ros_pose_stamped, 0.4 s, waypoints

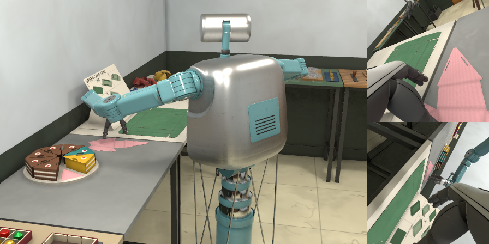R 486 -290 912, 92 19 -34, -20 98 0, 96, tips 15 -12 123, 21 106 124, 4 106 125. L 573 239 841, 0 -1 -100, -1 100 -1, 96, tips 15 12 123, 21 -104 125, 4 -106 126. Base. Camera -1237 1358 1598, 72 -62 -31, -65 -76 0
right_pose: {position: {x: 0.4858, y: -0.2897, z: 0.9122}, orientation: {x: -0.084, y: 0.815, z: 0.060, w: 0.570}}
right_gripper: {position: 0.0960}
right_thumb: {thumb_x: 0.0151, thumb_y: -0.0118, thumb_z: 0.1231}
right_index: {index_x: 0.0215, index_y: 0.1056, index_z: 0.1242}
right_middle: {middle_x: 0.0039, middle_y: 0.1064, middle_z: 0.1255}
left_pose: {position: {x: 0.5731, y: 0.2386, z: 0.8408}, orientation: {x: 0.005, y: -1.000, z: 0.007, w: 0.001}}
left_gripper: {position: 0.0960}
left_thumb: {thumb_x: 0.0151, thumb_y: 0.0120, thumb_z: 0.1229}
left_index: {index_x: 0.0209, index_y: -0.1040, index_z: 0.1248}
left_middle: {middle_x: 0.0039, middle_y: -0.1061, middle_z: 0.1256}
base: {forward: 0.0000, left: 0.0000, turn_left: 0.000}

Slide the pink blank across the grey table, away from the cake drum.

right_pose: {position: {x: 0.4858, y: -0.2897, z: 0.9122}, orientation: {x: -0.087, y: 0.815, z: 0.063, w: 0.569}}
right_thumb: {thumb_x: 0.0152, thumb_y: -0.0117, thumb_z: 0.1232}
right_index: {index_x: 0.0214, index_y: 0.1051, index_z: 0.1248}
right_middle: {middle_x: 0.0039, middle_y: 0.1066, middle_z: 0.1254}
left_pose: {position: {x: 0.5727, y: 0.2396, z: 0.8191}, orientation: {x: 0.006, y: -1.000, z: 0.008, w: 0.000}}
left_thumb: {thumb_x: 0.0156, thumb_y: 0.0127, thumb_z: 0.1228}
left_index: {index_x: 0.0211, index_y: -0.1060, index_z: 0.1242}
left_middle: {middle_x: 0.0039, middle_y: -0.1066, middle_z: 0.1247}
base: {forward: -0.0001, left: 0.0001, turn_left: 0.000}
